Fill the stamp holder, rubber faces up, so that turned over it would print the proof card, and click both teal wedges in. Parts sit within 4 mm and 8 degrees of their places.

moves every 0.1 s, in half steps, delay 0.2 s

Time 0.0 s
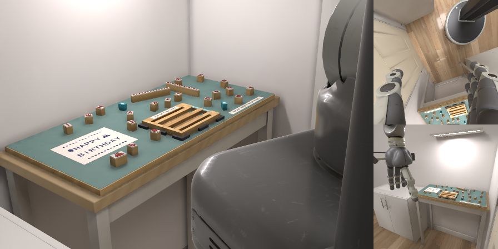C523 R608549459500600500411500454152t500408676i530590678m500590678r470590678e583438372

hold
Ri500503499r500503499
Ri500513494r500513494
Ri500520490r500520490
Ri500528483r500528483
Ri500522485r500522485
Ri500512491r500512491
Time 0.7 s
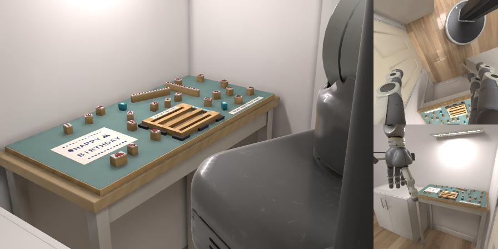C523 R608549459500600500411500454152t500408676i530610668m500590678r470610668e583438372

Ri500506495r500506495
Ri500503497r500503497
Rt500501500m500499500
R494500502t500509500i500502498m500491500r500502498
R484500503t500512500m500488500
R459502508500502500500t500511500m500489500
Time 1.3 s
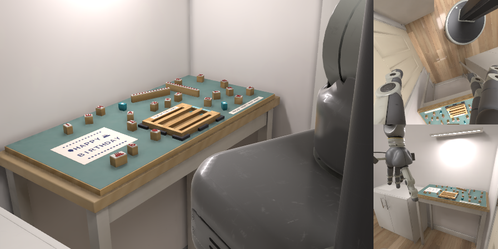C523 R608549459500600500411500454152t500408676i530621660m500589678r470621660e583438373

R429504515500506500500t500509499m500490499
R405508516500508500500t500508499m500490499
R389510514500508500500t500507499m500489499
R385512507500508500500t500506500m500488500
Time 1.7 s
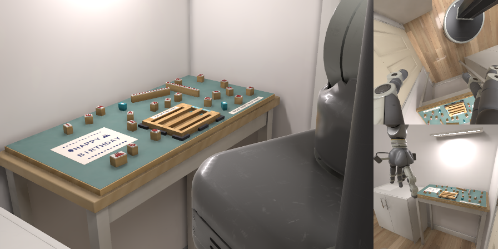C523 R599549460500600500410500456132t500420676i530622660m500576679r470622660e580437374

R384516501500508500500t500507500m500487500
R384518495500506500500t500508500m500487500
R384518489501506502500t500509500m500488500
R386520482501508502500t500509500m500488497e475496505
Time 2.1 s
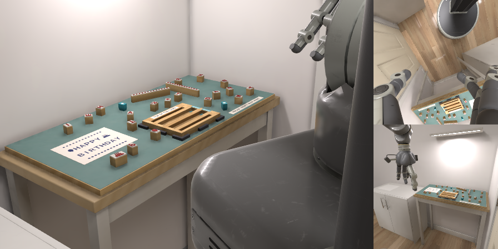C523 R571553462501600500407501463106t500429676i530622660m500559678r470622660e570435377

R389522477500508500500t500509500m500488492
R391524470500508500500t500509500m500487487
R391526463501508502500t500510500m500487486
R395528456501508502500t500510500m500489490
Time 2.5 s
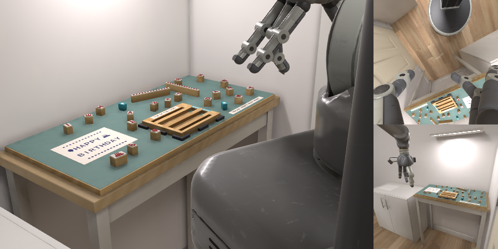C523 R549557459501600500405501468084t500437676i530622660m500545675r470622660e565434378

R400528450501508502500t500510498m500490495
R402530444501510502500t500511491m500491498
R407532438499510502500t500512487m500494499
R415532438499508502500t500512484m500496500
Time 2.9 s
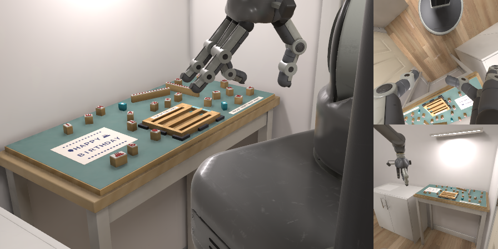C523 R525563449501600500403501474059t500448676i530622660m500530661r470622660e557433379

R426530441501508502500t500512489
R446524451t500509494
R470514469500502500500t500507498
R490506486498502501500t500505500
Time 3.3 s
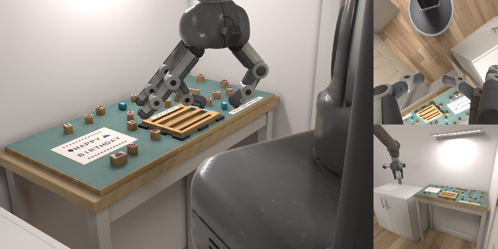C523 R505571434501600500402501482035t500466658i530622660m500524660r470622660e549433380

Rt500505501
R500500500t500504500i500502498m500497499r500502498
Rt500505499i500499500m500493497r500499500
Rt500501500i500504496m500501500r500504496
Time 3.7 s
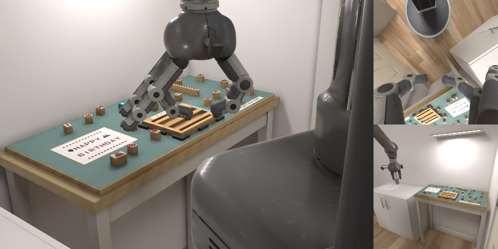C523 R502572432501600500401501483029t500472658i530622660m500524660r470622660e549433381

Ri500505496r500505496 B501500498
Ri500505496r500505496 B503500492
Ri500505496r500505496 B506500483
Ri500501498r500501498 B509500475
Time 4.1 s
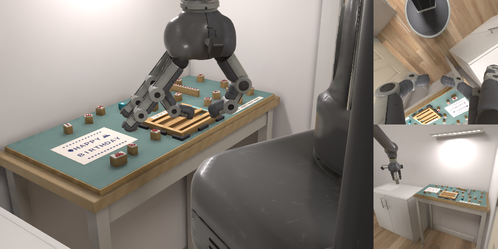C523 R502572432500600500401500483025t500474658i530622659m500523660r470622659e549433381

Ri500501499r500501499 B512500467
R501500502 B515499460
B517499453
R502502501 B520499448
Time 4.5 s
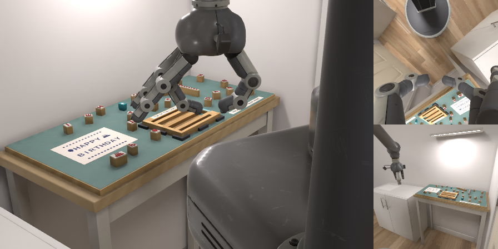C523 R508572438500600500401500490026t500474658i530624657m500524660r470624657e551433384

B522499442
B524499435
R501500502 B526498430
B527498426
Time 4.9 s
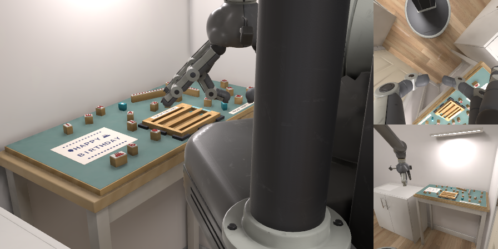C523 R524572454500600500400500508027t500474658i530625657m500524660r470625657e557433394

B528498424
B530498422
R502498499 B531498420
Re508500498 B530498418
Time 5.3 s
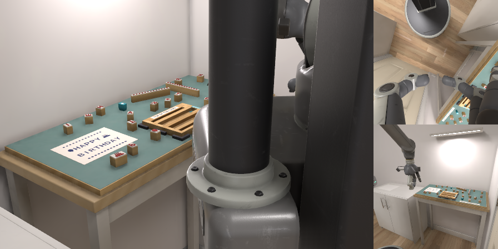C523 R548572469500600500405500531027t500474658i530625657m500524660r470625657e567433403

B530497418
B530497419
B530497422
B529498425
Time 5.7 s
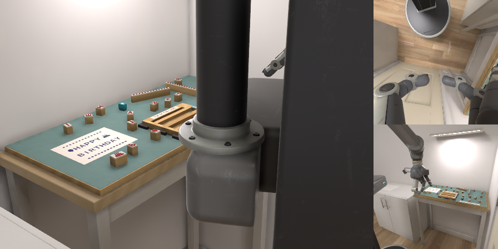C523 R574572477500600500414500551027t500474658i530625657m500524660r470625657e577433408

B528498428
B526498430
B524498434
B522498440
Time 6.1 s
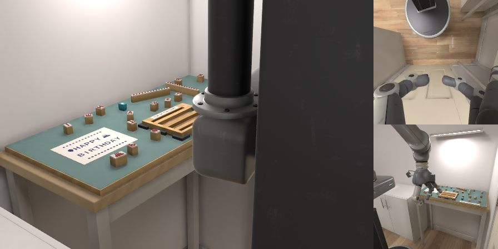C523 R606572480500600500430500572027t500474658i530625657m500524660r470625657e592433413

R498500501 B520498446
B518498452
B516499459
B513499467
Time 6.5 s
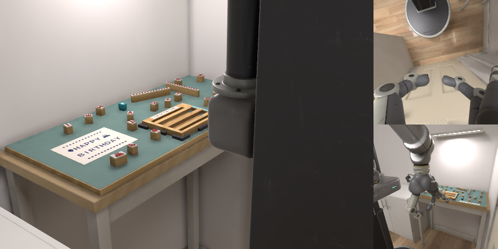C523 R626572478500600500443500582027t500474658i530625657m500524660r470625657e600433413

B510499474
B506499481
B503499488
R496500501 B502499496
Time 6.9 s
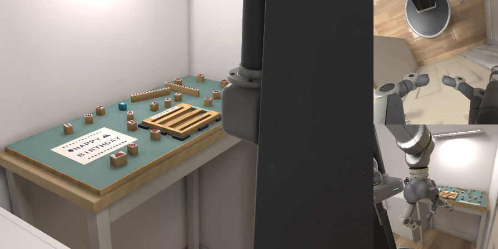C523 R638572475500600500452500588027t500474658i530625657m500524660r470625657e606433413

B503499504
B506499514
B510499523
B514499533
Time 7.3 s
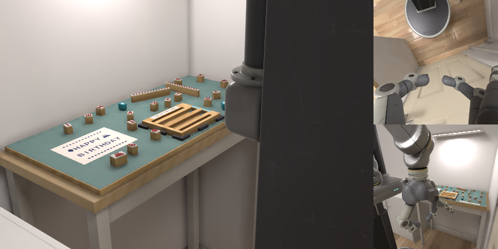C523 R640572475500600500453500588027t500474658i530625657m500524660r470625657e607433414

B518500542
B522500550
R499500502 B525501558
B527501566
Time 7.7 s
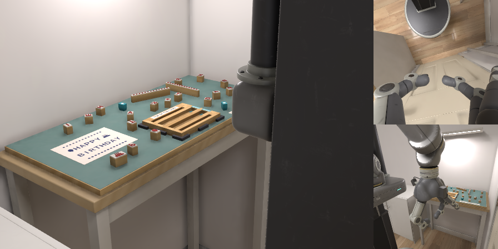C523 R637572485500600500446500584027t500474658i530625657m500524660r470625657e609433422

B530502572
B532502578
B534503582
B536503584
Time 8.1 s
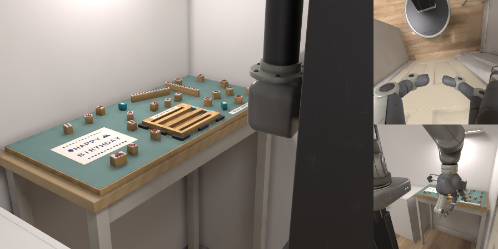C523 R629572505500600500433500574027t500474658i530625657m500524660r470625657e612433438

B538503586
B538504587
B539504588
B539504586
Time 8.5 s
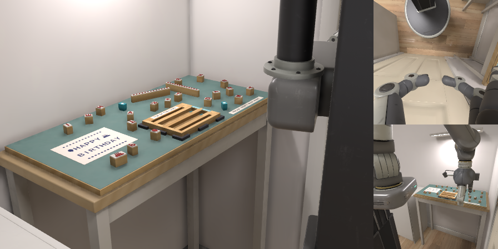C523 R611572530500600500417500556027t500474658i530625657m500524660r470625657e611433461

B538504584
B537504582
B536504578
B535504574
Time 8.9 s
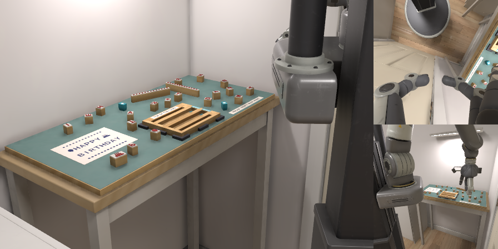C523 R583572553500600499405500530027t500474658i530625657m500524660r470625657e601433489

B533504568
B530503562
B527503555
B525503550
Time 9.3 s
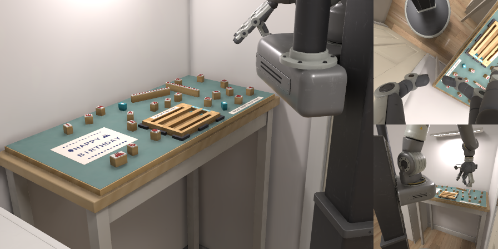C523 R559572564500600500400500510027t500474658i530625657m500524660r470625657e591433503

B522502543
B518502535
B514502530
B510502524
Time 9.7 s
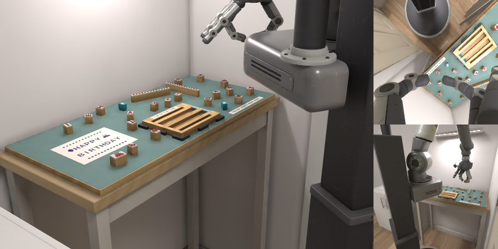C523 R539572570501600500400500494027t500474658i530625657m500524660r470625657e581433515

R502500499 B507502515
R504500501 B503502507
hold
hold
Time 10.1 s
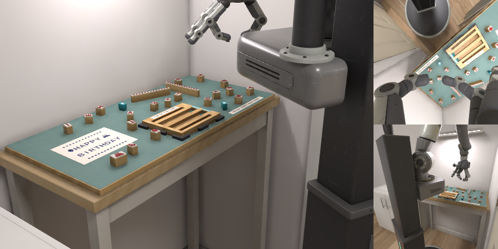C523 R529572572501600500401500487027t500474658i530625657m500524660r470625657e575433520

hold
R498500501
hold
hold
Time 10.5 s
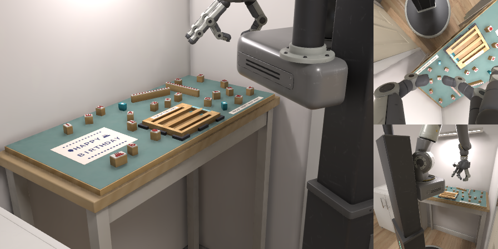C523 R530572572500600500401500487027t500474658i530625657m500524660r470625657e575433520

hold
R498508507 B500500500
R494520516
R487544535499500502500
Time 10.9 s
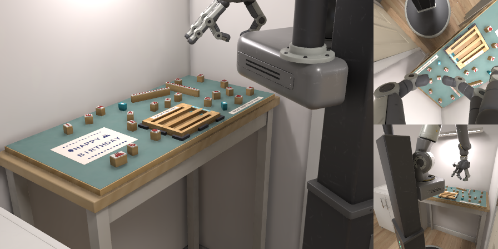C523 R530572572500600500401500486027t500474658i530625657m500524660r470625657e575433520

R480566554499500504500
R476584568500500506500
R474592573502498506500
R474594573502498506500
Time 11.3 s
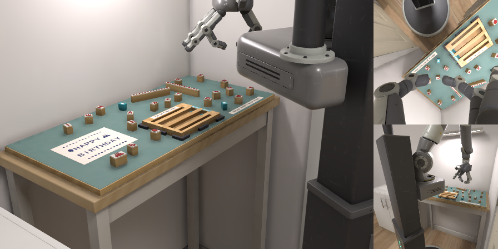C523 R527581579499600499401499486027t500474658i530625657m500524660r470625657e576440534

R474594573502500506500
R478588565502500506500
R482576553502500506500
R489554533
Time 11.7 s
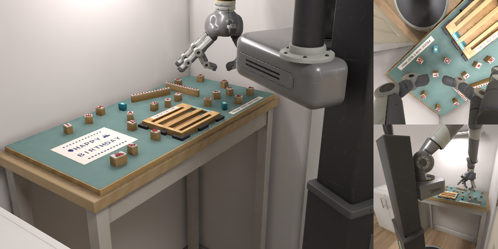C523 R521602595495600498401495486027t500474658i530625657m500524660r470625657e574457556

R496532514
R497514505
R501506502
R501502502
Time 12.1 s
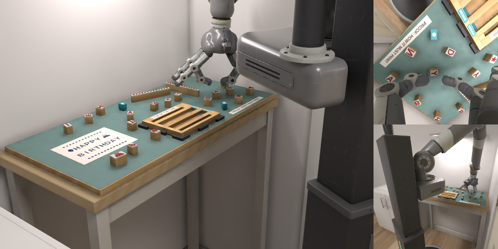C523 R518615602493600498401492486027t500474658i530625657m500524660r470625657e571469565

hold
hold
hold
R502512499501502502500
R502524501501504502500
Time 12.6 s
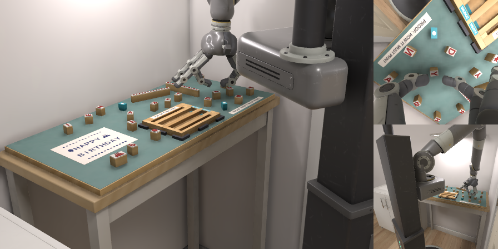C523 R518616603492600499401492486027t500474658i530625657m500524660r470625657e571469565

R501524502
R500516500t500504500m500496500
R500510500t500505500m500495500
R500506500m500495500
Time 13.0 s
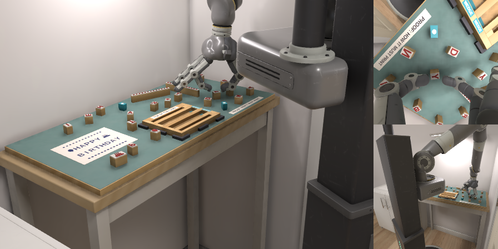C523 R519620603492600499401492488026t500474658i530625657m500523660r470625657e570471567

Rt500504500m500495500
Rt500503500m500495500
Rt500499500i500499501m500498499r500499501
Rt500501498i500496503m500496497r500496503
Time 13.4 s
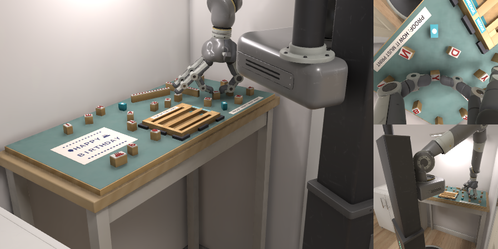C523 R519621603492600499401492488017t500478658i530625657m500519660r470625657e570472568

Ri500494505r500494505
R500498500t500503498i500493506m500495498r500493506
R500494500t500503499i500492506m500496499r500492506
R500486500i500492506r500492506
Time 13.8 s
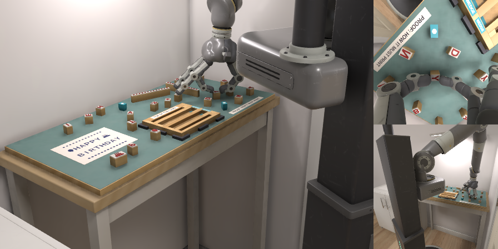C523 R519621603492600499401492488016t500478657i530620661m500517659r470620661e570472568

R499478498500502500500t500504499i500494505m500495499r500494505
R497466490500504500500i500492505m500494498r500492505
R489460476500508500500t500505498m500493497
R473462445500518500500i500496503m500492496r500496503
